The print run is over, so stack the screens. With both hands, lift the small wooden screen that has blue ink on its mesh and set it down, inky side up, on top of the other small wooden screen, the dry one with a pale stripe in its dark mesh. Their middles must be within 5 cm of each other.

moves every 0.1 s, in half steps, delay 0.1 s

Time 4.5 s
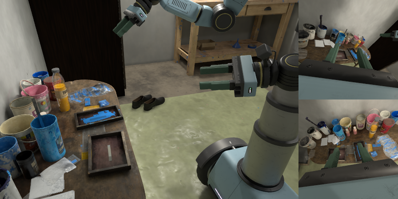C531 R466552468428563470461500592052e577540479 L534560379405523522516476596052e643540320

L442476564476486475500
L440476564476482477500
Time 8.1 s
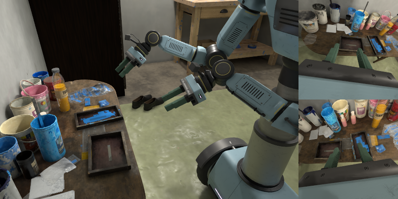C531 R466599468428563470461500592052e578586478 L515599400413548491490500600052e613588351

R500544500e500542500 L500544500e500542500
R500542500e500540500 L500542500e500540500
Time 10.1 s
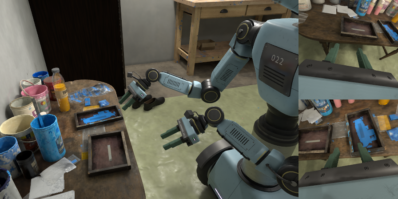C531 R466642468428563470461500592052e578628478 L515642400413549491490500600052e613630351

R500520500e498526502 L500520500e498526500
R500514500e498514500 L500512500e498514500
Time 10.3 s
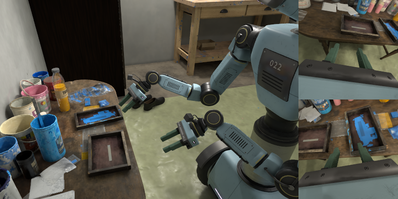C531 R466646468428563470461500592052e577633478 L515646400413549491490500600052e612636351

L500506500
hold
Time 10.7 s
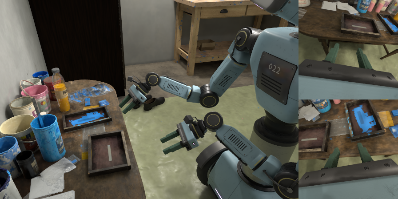C531 R466647468428563470461500592052e577634478 L515647400413548491490500600052e612636351

R466506495
R432512488
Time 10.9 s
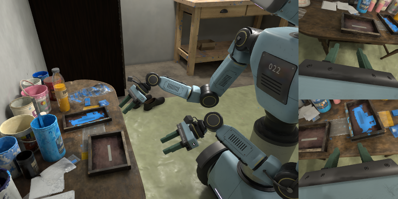C531 R463647468428563470461500592052e575633478 L515647400413548491490500600052e612636351

R412524483500498500500
R411536479
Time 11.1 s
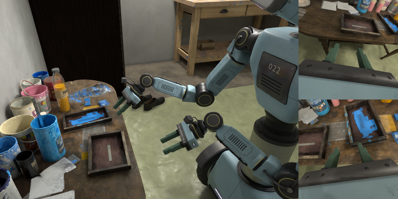C531 R454650466429563469461500592052e567629476 L515647400413548491490500600052e612636351

R423542476
R442544478
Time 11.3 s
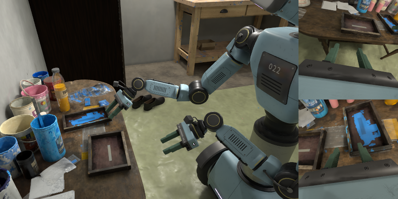C531 R446653464429563469460500592052e562627475 L515647400413549491490500600052e612636351

R462536484
R477524489
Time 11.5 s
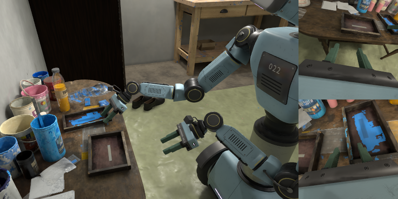C531 R440658462429563469461500592052e554621472 L515647400413549491490500600052e612636351

R489512496
hold
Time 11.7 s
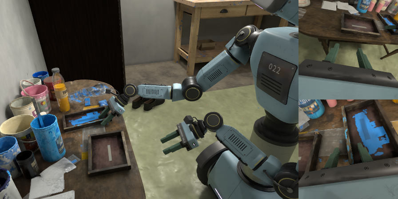C531 R439659461428563469461500592052e553620471 L515647400413549491490500600052e612636351

R500500500
R500500500500500500460
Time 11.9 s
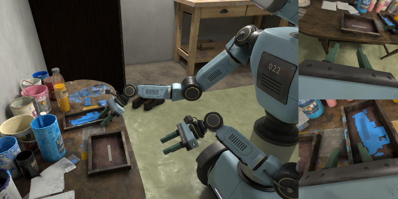C531 R439660461428563469461500592052e553620471 L515647400413548491490500600052e612636351

R500502500500498500460
R500500500500500500460
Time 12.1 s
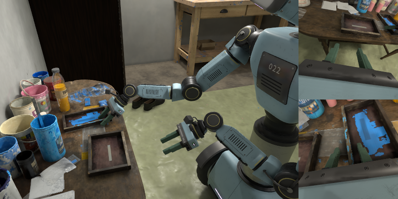C531 R439660461429563469460500592043e553620471 L515647400413548491490500600052e612636351

R500500500500500500464
hold
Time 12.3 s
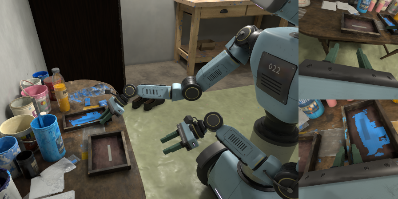C531 R439660461428563469461500592014e553620471 L515647400413548491490500600052e612636351

hold
hold
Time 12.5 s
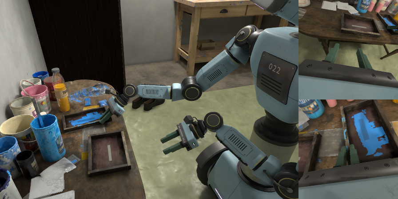C531 R439660462428563469460500592011e553620471 L515647400413548491490500600052e612636351

hold
R518500508500494500500
R537502518500488500500
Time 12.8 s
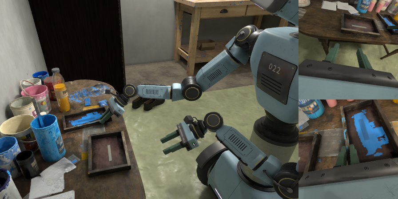C531 R440660462429563468459500591011e554621472 L515647400413549491490500600052e612636351

R556502531500482500500
R569502536500476500500e550530552
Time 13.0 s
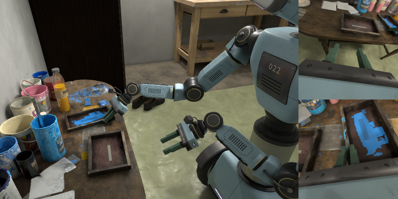C531 R446660465431563464453500588011e558624476 L515647400413549491490500600052e612636351

R581502542498472500500e557528561
R586500545498472500500
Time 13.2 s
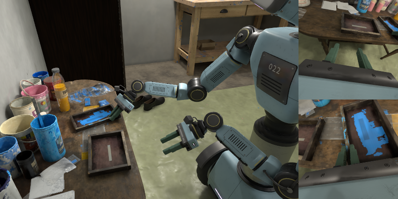C531 R455660469435563457444499583011e565627482 L515647400413549491490500600052e612636351

R590500546500470500500
R590500546500468500500
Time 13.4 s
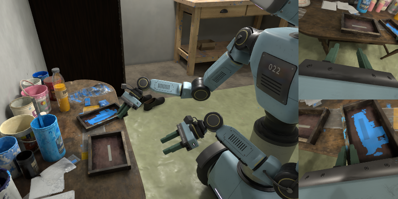C531 R462660473439563452437499578011e568628486 L515647400413549491490500600052e612636351

R590500546498466500500
R592500545498466500500
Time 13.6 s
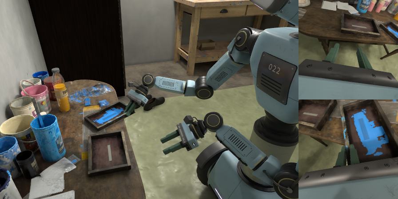C531 R474660479448563442426500567011e577629494 L515647400413548491490500600052e612636351

R593500541500466500500
R592500537500466500500
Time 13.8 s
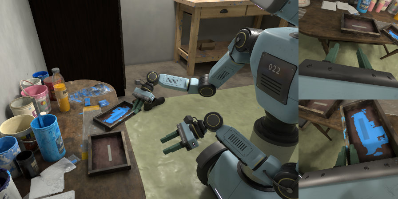C531 R485660483456563436418500557011e582629500 L515647400413548491490500600052e612636351

R588500528498464500500
R582498517498464500500
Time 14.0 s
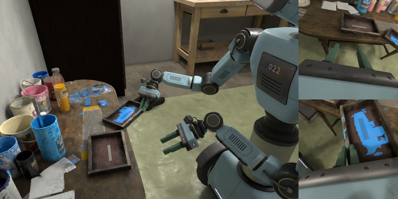C531 R495661486465563431411500545011e586628504 L515647400413548491490500600052e612636351

R571498497500464500500
R560498476500464500500
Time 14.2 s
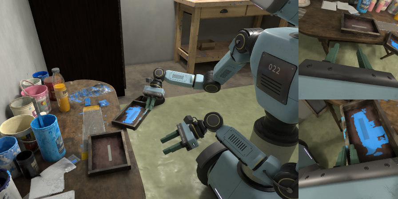C531 R503660486475563427405500533011e589628507 L515647400413548491490500600052e612636351

R545500451498468500500
R526498433498472500500
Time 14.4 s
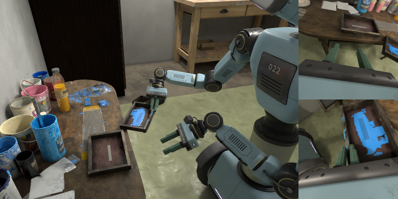C531 R508661482484563424402500520011e590628507 L515647400413548491490500600052e612636351

R514498417500476500500
R504498409500478502500
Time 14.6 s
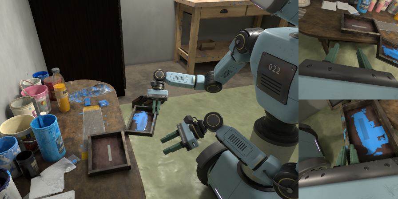C531 R509661475490563423401501513011e589628506 L515647400413548491490500600052e612636351

R499498404498480502500
R497498402498482500500
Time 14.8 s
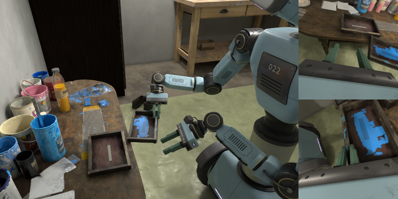C531 R510661462498564423400500503011e586630501 L515647400413549491490500600052e612636351

R498498408498484500500
R499498420498486500500
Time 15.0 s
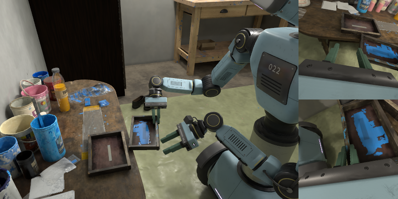C531 R510661452503563423400500497011e583631497 L515647400413549491490500600052e612636351

R501498438498488500500
R501500457500492500500
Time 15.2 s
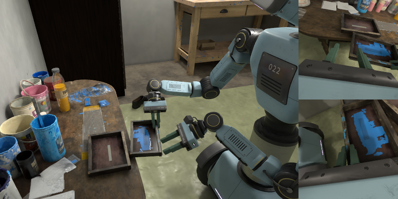C531 R510660445507563423400500492011e581631493 L515647400413549491490500600052e612636351

R499500478
hold
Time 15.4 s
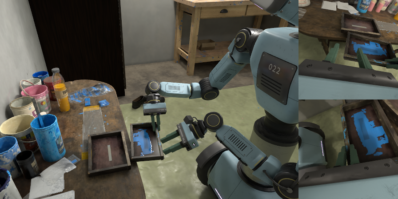C531 R509661442508564423400501490011e580632492 L515647400413549491490500600052e612636351

hold
hold
L485516495
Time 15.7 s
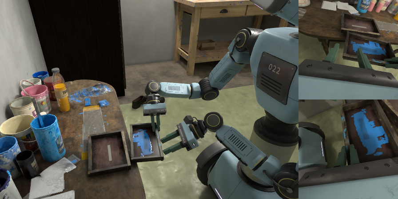C531 R509661442508563423400501490011e580632492 L515647400413548491490500600052e612636351

L470532492
R500500500 L459540491
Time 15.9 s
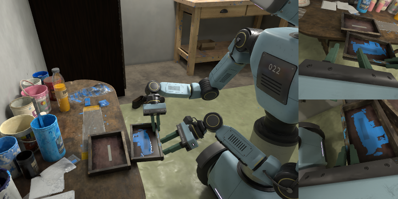C531 R509661442508563423400501491011e580632492 L512649399413548491490500600052e611636351

L456542493
L456540495
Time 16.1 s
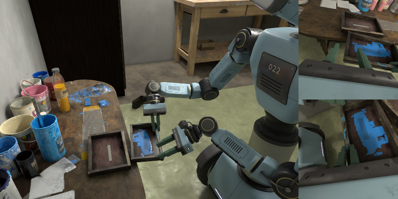C531 R509661442508563423400500491011e580632492 L508654398413548491490500600052e608635352

L465534498
L475524497
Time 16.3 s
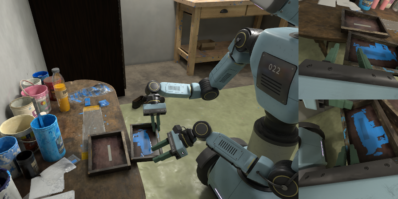C531 R509661442508563423400501491011e580632492 L503658398413549491490500599052e606634353

L485514499e487492499
L494508499
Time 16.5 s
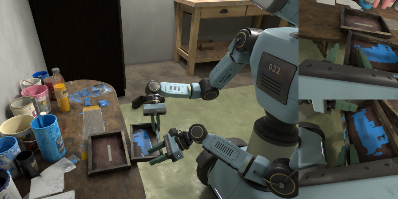C531 R510661442508563423400501491011e580632492 L501660398413548491490500599052e605634354

hold
hold
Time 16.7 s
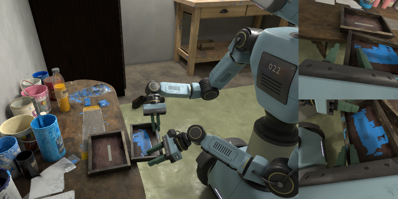C531 R509661442508563423400501491011e580631492 L500661397413548491490500600052e604633353

L500500500500500500460
L500500500500500500460
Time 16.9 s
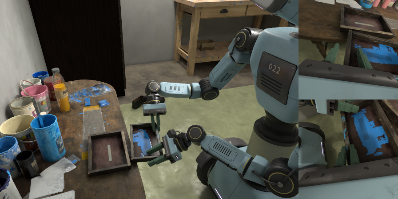C531 R509661442508563423400501491011e580631492 L500661397413548491490500600052e604633353

L500498500500500500460
L500498500500500500462
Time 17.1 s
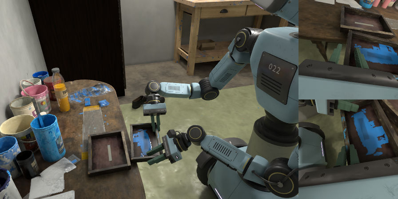C531 R509661442508563423400501491011e580631492 L500661397413548491490500600031e604633353

hold
hold
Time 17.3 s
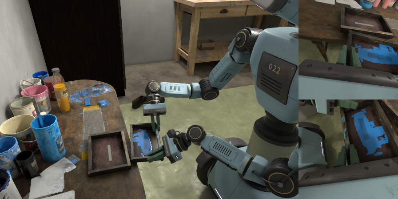C531 R509661442508563423400500491011e580631492 L500661397413549491490500600011e604633353

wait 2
R502488500 L502490502
R504476499 L504478501
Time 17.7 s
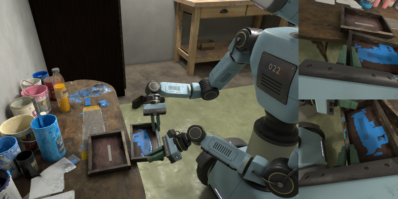C531 R510660442508563423400501491011e580631492 L500661397413549491490500600011e604633353

R502464500 L502466502
R495458497 L496458499
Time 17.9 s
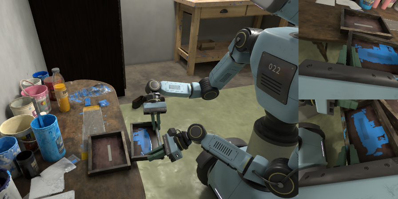C531 R510657442508564423400500491011e580631493 L501658397413548491490500600011e604633353

R479456488 L479458490
R460462478 L461464480e467484489
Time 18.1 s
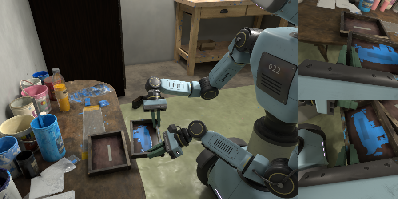C531 R509652441508564423400500491011e577630493 L500653397413548491490500600011e603632353

R442472468 L440472470e454476486
R427482459 L426482463e450470486
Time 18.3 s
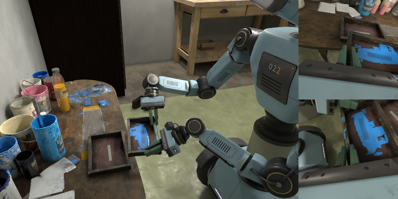C531 R504649439508564423400501491011e571628490 L495649394413549491490500600011e598630351

R420492454 L419492458
R422500454 L422500460500500500500
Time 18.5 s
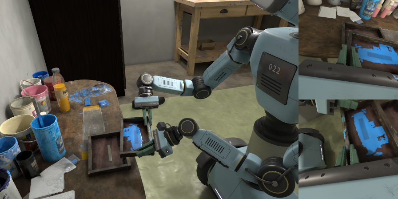C531 R495647434507564423400501491011e562625485 L486647390413549492490500600011e592626350

R432508460 L431508466
R441512466 L441512474
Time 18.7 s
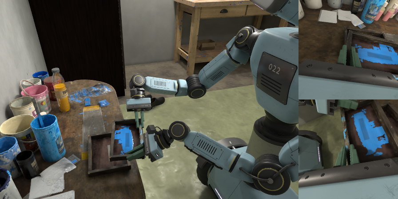C531 R489647431508564423400501491011e558623483 L479648386413549492491500600011e589624350

R458514475 L455514481
R471512482 L469512490
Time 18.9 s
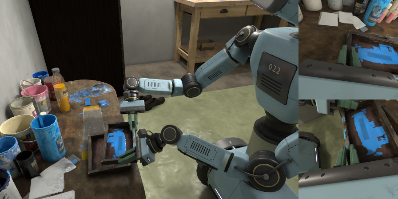C531 R482648428507564423400501491011e552618478 L473649383413549492491500600011e585621351

R485508489 L485506497500500500500
hold
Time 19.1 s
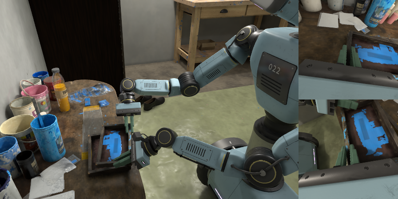C531 R478650426507564423400501491011e549615476 L468650381413549492491500600011e583618352

hold
hold
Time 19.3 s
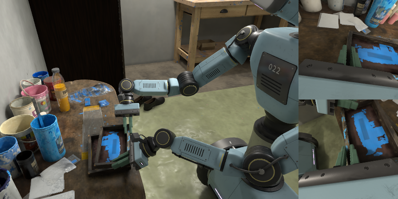C531 R478650426507564423400501491011e548615475 L468650381413549492491500600011e583618352

R502510498 L501510504
R500518498 L500518502
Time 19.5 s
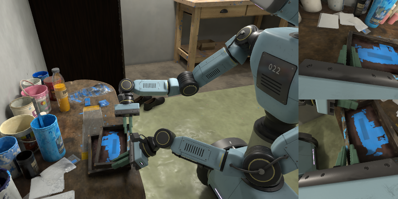C531 R478651426507564423400501492011e548615475 L468651381413549492491500600011e582618352

R499518496 L498518502
R500514498 L498514502e496496499
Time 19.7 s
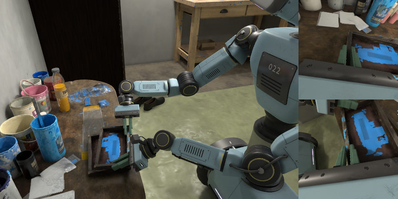C531 R477653426507564423400501491011e548615475 L468653380413549492491500600011e582618353

R500512498 L500510502e498496498
R500508498 L500508502
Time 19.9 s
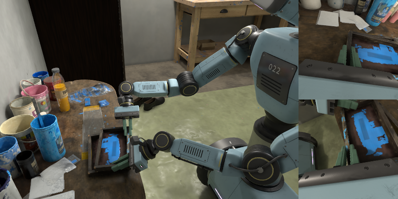C531 R477654426507563423400500491011e548615475 L468654380413549492490500600011e582617352

hold
hold
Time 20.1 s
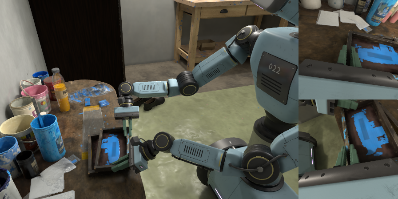C531 R477654426507564423400500491011e548614474 L468654380413548492490500600011e582617353

hold
R502504498498500500535 L502502502500502498535
